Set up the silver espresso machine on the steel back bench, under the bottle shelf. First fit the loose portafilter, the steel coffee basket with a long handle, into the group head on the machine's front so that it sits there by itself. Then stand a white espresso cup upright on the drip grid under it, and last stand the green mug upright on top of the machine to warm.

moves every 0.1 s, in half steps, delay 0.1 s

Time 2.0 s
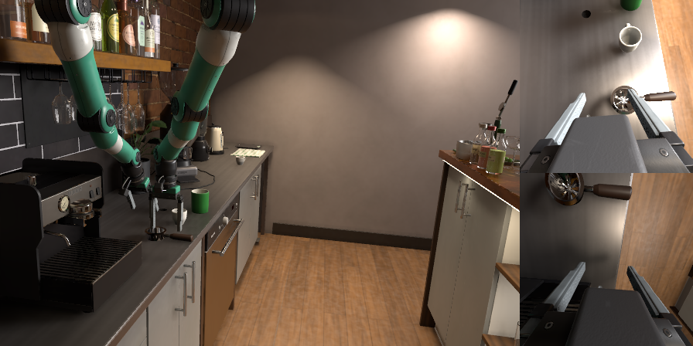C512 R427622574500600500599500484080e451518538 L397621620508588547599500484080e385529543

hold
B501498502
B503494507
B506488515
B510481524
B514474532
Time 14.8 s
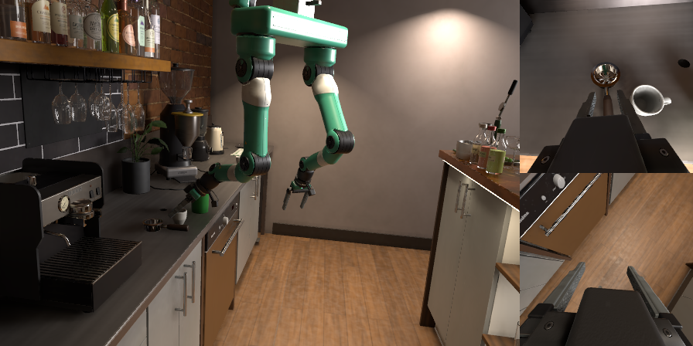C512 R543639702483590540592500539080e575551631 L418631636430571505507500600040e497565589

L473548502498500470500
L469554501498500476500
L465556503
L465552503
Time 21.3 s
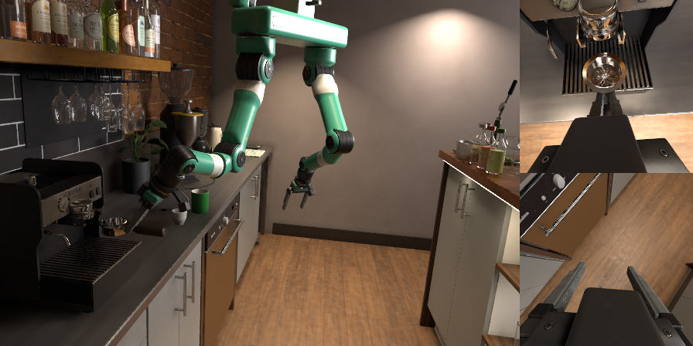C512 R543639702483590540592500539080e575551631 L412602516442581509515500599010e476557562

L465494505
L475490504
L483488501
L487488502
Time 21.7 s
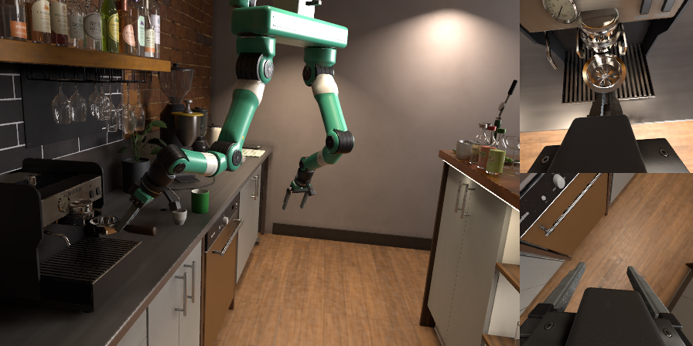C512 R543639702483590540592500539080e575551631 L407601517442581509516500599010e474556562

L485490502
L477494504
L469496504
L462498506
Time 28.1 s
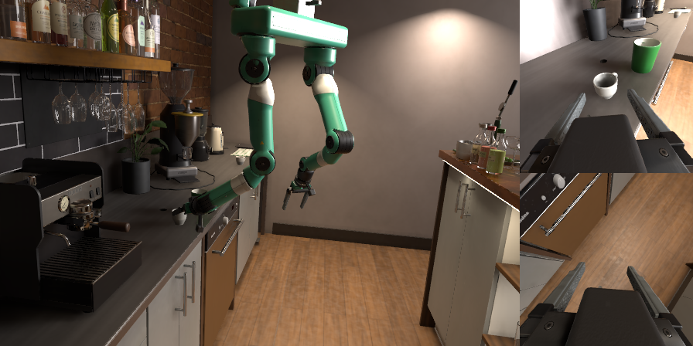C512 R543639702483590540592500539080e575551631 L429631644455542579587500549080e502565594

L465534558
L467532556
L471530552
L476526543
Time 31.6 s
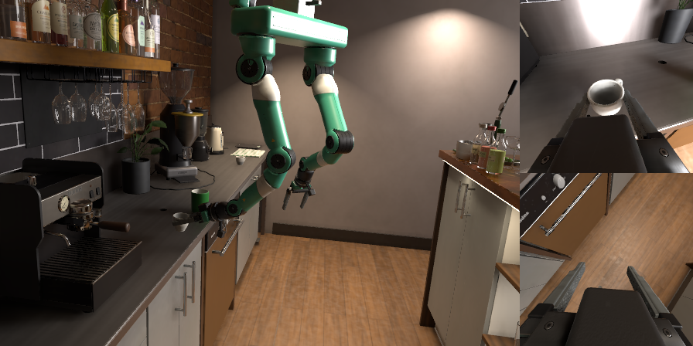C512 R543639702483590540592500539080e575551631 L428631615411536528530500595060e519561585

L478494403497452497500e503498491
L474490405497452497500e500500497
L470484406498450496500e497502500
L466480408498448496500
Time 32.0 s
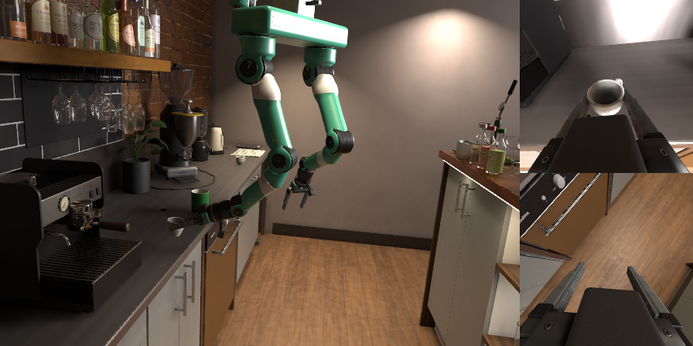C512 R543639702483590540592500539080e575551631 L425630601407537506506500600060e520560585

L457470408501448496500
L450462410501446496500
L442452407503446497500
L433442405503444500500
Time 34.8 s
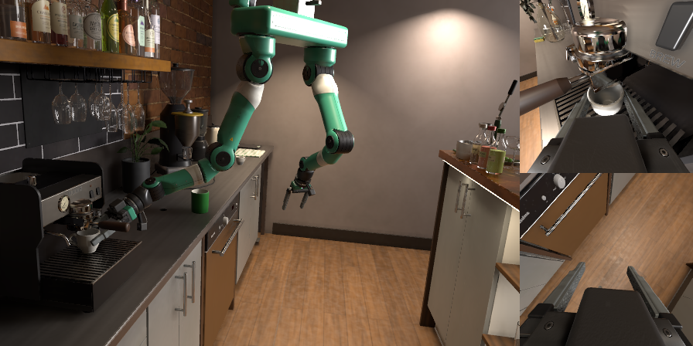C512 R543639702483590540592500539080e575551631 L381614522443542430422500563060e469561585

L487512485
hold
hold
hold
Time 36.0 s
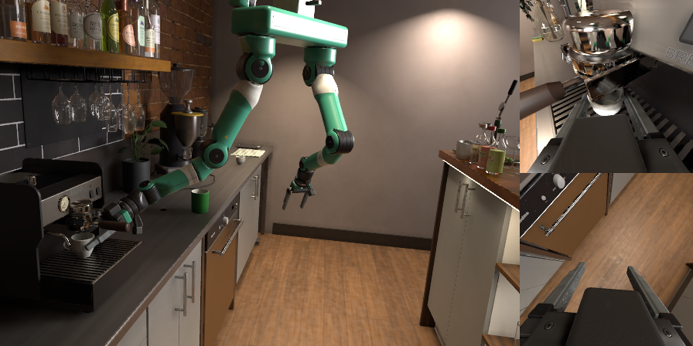C512 R543639702483590540592500538080e575551631 L379615519443542430422500563075e463558582

hold
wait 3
L513498518
L530498536
L544496555
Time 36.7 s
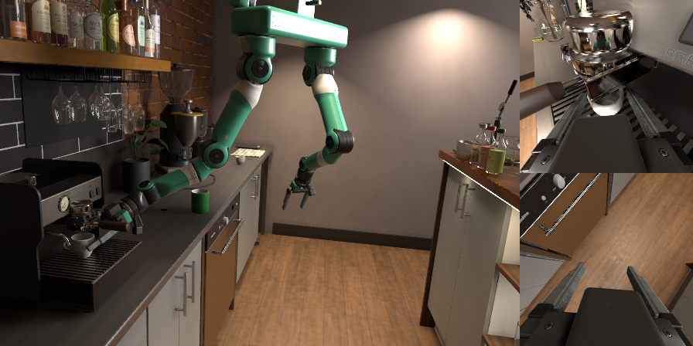C512 R543640702483590540592500538080e575551631 L379615520443542430422500563077e465560584

L553496563
L556494569
L558494573
L560494586500504500500
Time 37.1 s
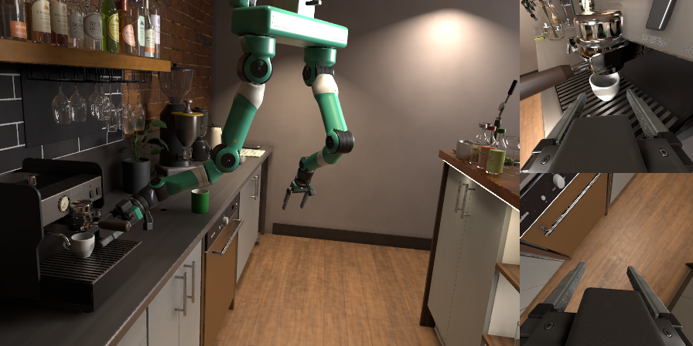C512 R543639702483590540592500538080e575551631 L387615530443542430422500563077e477564590

L560496603500510497500
L557498621500518494500
L549500636500524492500
L542500646498530490500
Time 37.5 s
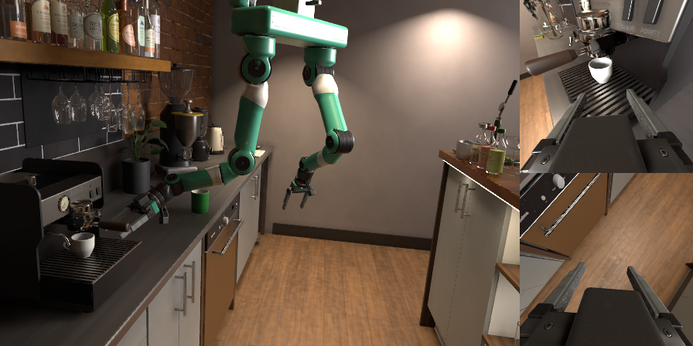C512 R543639702483590540592500538080e575551631 L396614546440544433426502567077e491566594

L538500650500536489460
L535500653501538487460
L531500655502540489460
L529500656505542488463
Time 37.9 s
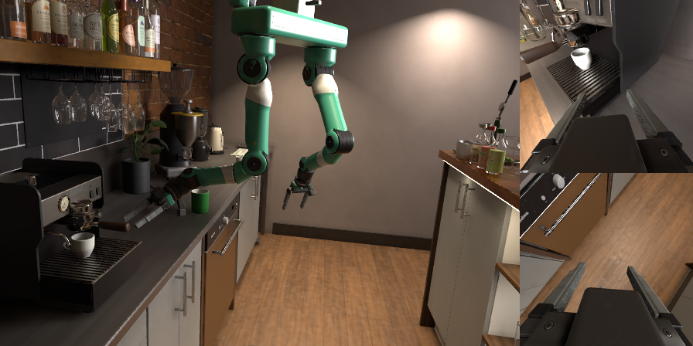C512 R543639702483590540592500538080e575551631 L402614568432547444439506579066e501565592

L531500657505542488500
L532500659507542487500
L534500660507542487500
L534500660507542487500
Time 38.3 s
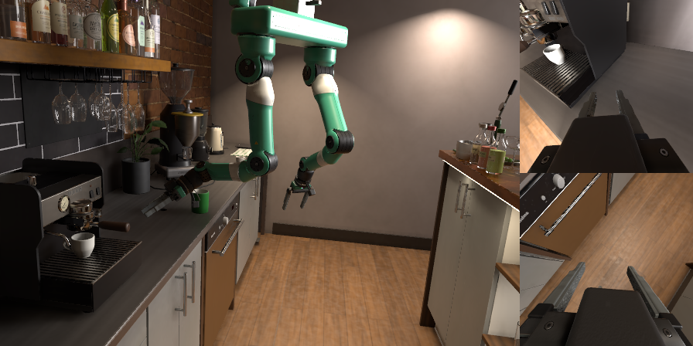C512 R543639702483590540592500538080e575551631 L406614592425553461457507590036e504565587

L537500660507542487500
L539500660507542487500
L542498660507542487500
L545498657505542488500
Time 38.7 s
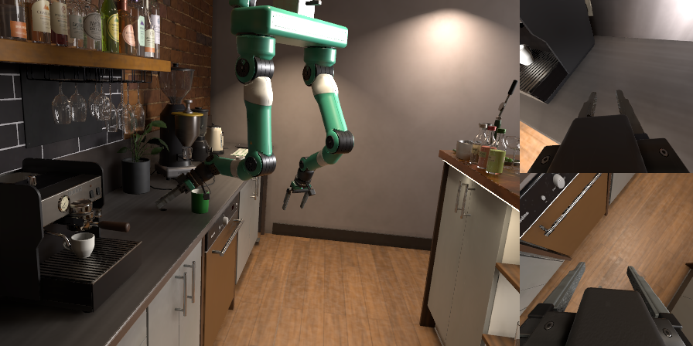C512 R543639702483590540592500538080e575551631 L412614616422559479478506597036e500565586

L548498657505540488500
L552498655504540487500
L554498657504540487500
L558498655504538487500
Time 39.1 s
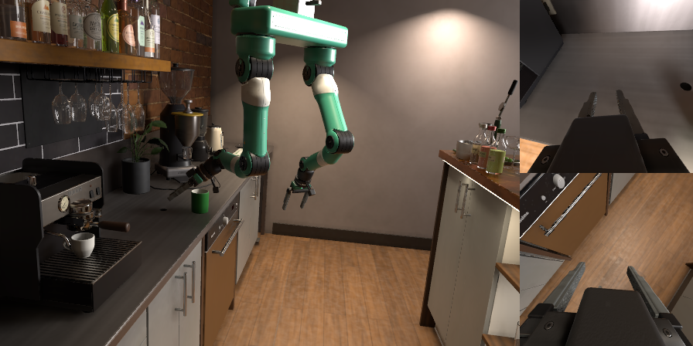C512 R543639702483590540592500538080e575551631 L418613636423563494496505600036e496565588

L559500654505538488500
L563502652505536488500
L566506649504536487500
L569510643501536487500
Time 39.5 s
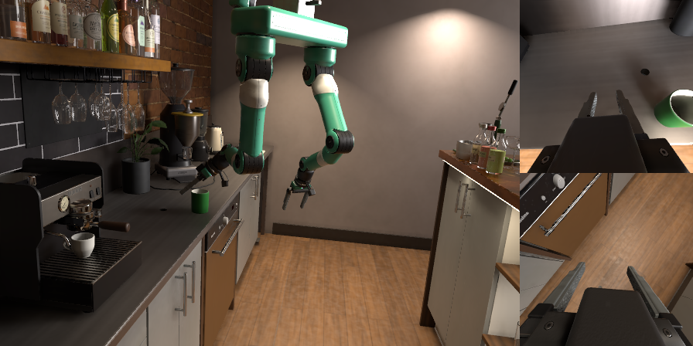C512 R543639702483590540592500538080e575551631 L428613661428568512518502598036e492565599

L568514635500534486500
L562514615498530487500
L551514592498524490500
L536510558498516493500
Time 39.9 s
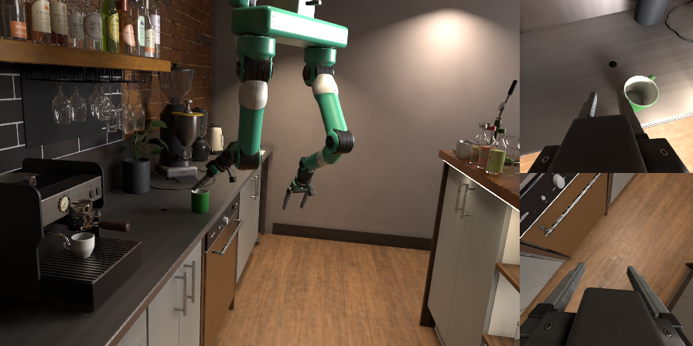C512 R543639702483590540592500538080e575551631 L438615681435573523534501594036e490564610

hold
hold
hold
hold
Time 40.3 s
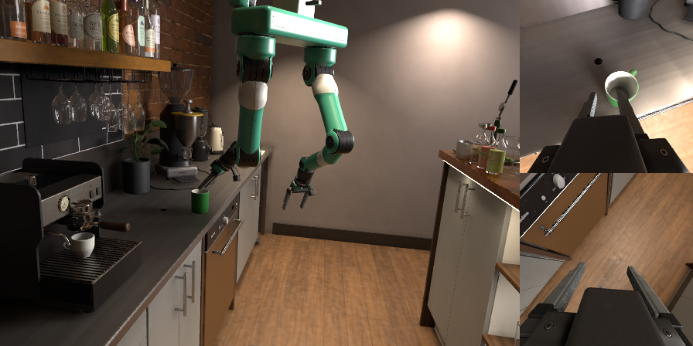C512 R543639702483590540592500538080e575551631 L441616687438574526539501592036e490563612

hold
L490514505
L481528509501502499500
L471540514
L467546518
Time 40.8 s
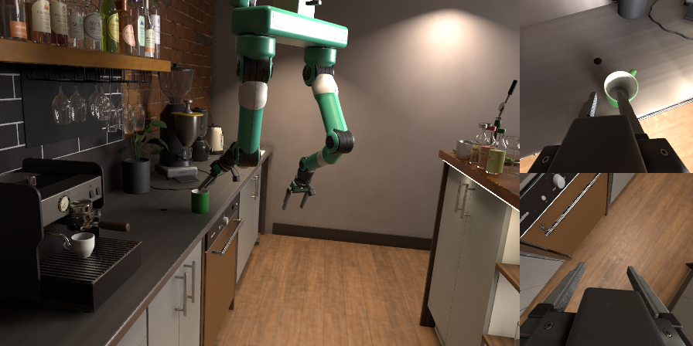C512 R543639702483590540592500538080e575551631 L440618687438574526539500592036e490563613

L467544518
L469542515
L472534512
L478530509
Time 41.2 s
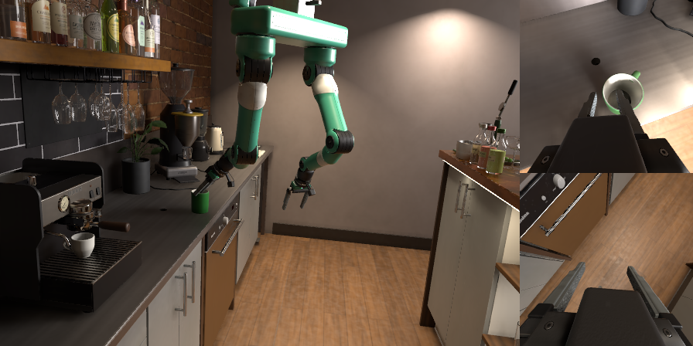C512 R543639702483590540592500538080e575551631 L435624690439574527540500592036e488562617

hold
L492510503
hold
hold
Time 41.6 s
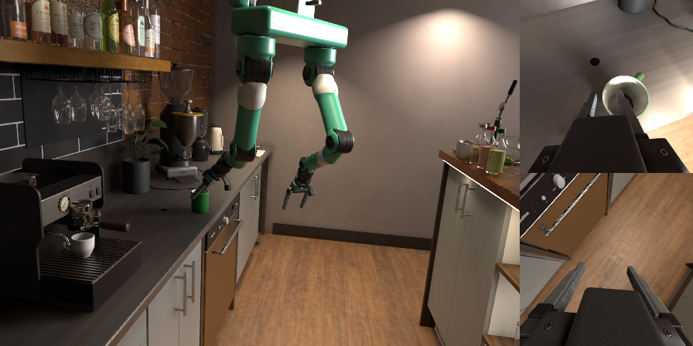C512 R543639702483590540592500538080e575551631 L432628691439574527540500592036e486561620

hold
L500500500500500500464
hold
hold
hold
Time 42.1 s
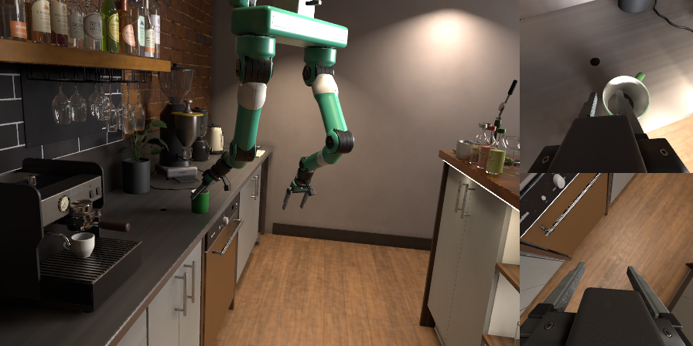C512 R543639702483590540592500538080e575551631 L432628691439574527540500592028e486561620

hold
hold
L500498500
L500484500
L499464499
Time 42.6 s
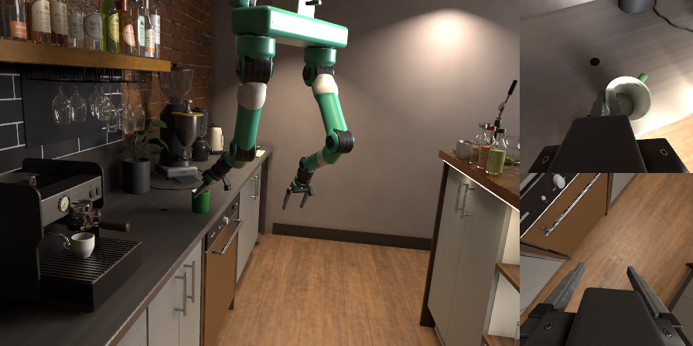C512 R543639702483590540592500538080e575551631 L432628691439574527540499592008e486561620

L494440495500496500500
L485424484501494501500
L469412460501486501500
L452406434501480501500
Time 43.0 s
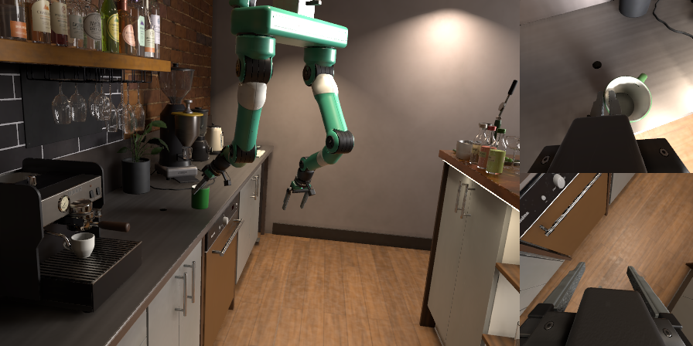C512 R543639702483590540592500539080e575551631 L431620690439575526538500592008e487562617

L438406412501474501500
L430412396501470501500
L427420385501466501500
L426426377500466500500
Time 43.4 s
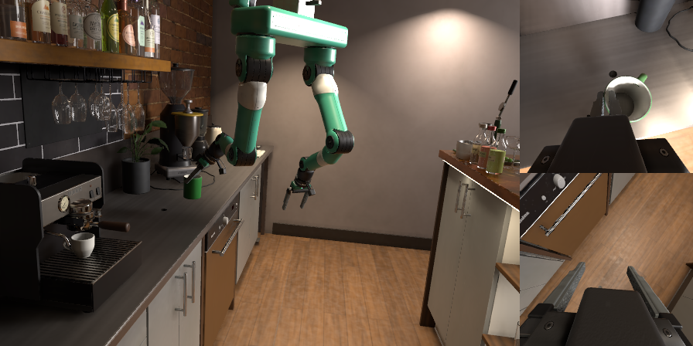C512 R543639702483590540592500539080e575551631 L424608679436575519529500596008e486563612

L429430374500464500500
L429432371499464499500
L431432372499464499500
L432432371497466500500
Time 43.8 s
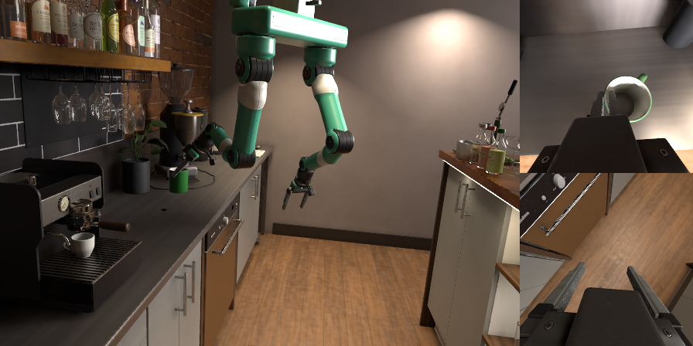C512 R543639702483590540592500539080e575551631 L412596658434575506509500600008e485564606

L435430371499466501500
L435428371499468501500
L438426371499468501500
L436424372500470503500
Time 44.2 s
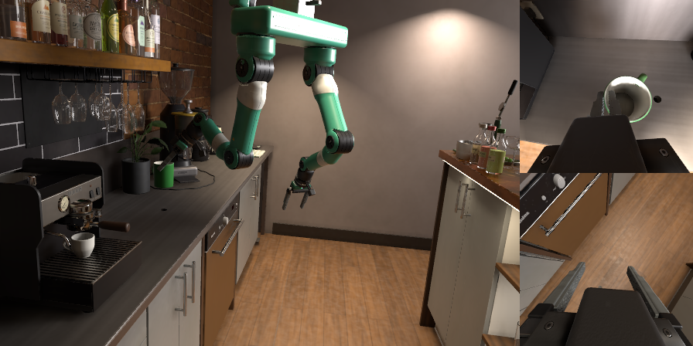C512 R543639702483590540592500539080e575551631 L402585639435576494492501600008e481564605

L439422372500470503500
L439420372500472506500
L440418373500472506500
L443416373499474507500
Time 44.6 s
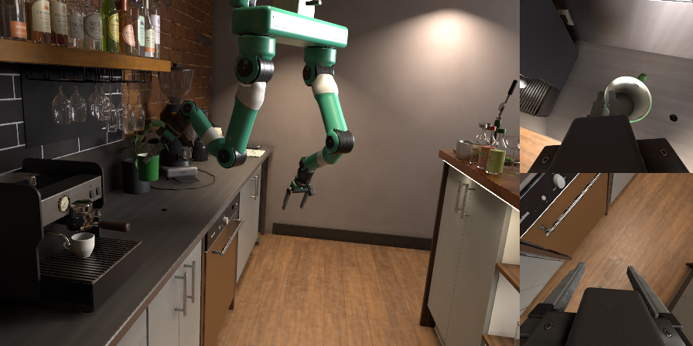C512 R543639702483590540592500539080e575551631 L394576622436575486480501598008e476563605

L445414375499474507500
L446412373499474510500
L449414373499474510500
L450414372496474510500
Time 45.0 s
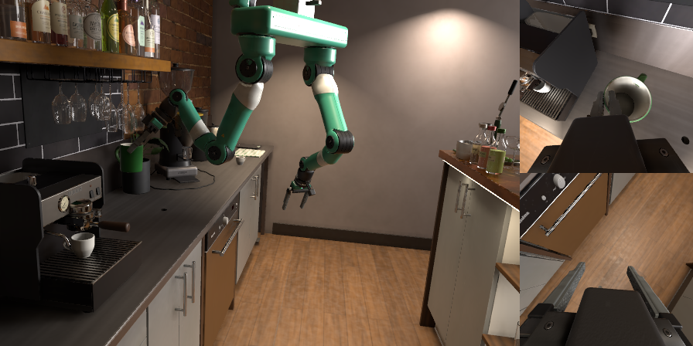C512 R543639702483590540592500539080e575551631 L385562601436573476465500594008e463558603

L454416370496474510500
L456418369496474507500
L459422366497472506500
L458426363497470506500
